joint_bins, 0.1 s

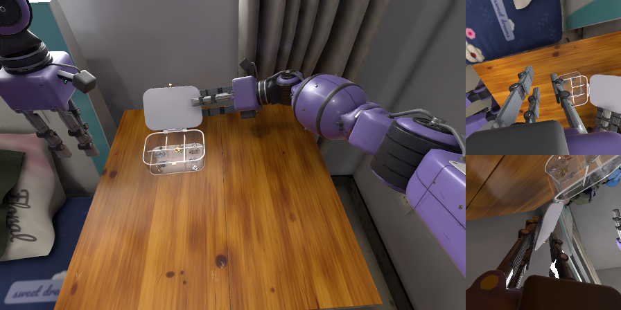R joints 100 40 -59 43 -30 52 -52, 835 57 680, 20 94 -29, -69 34 63, 30. L joints 137 89 -101 104 101 -77 132, 620 287 752, 0 0 -100, 100 2 0, 32. Torso joints 190. Camera 251 -4 1106, 67 -3 -74, -5 -100 0

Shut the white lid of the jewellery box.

126 132 130 137 124 127 114 59 128 128 128 128 128 128 128 64 128
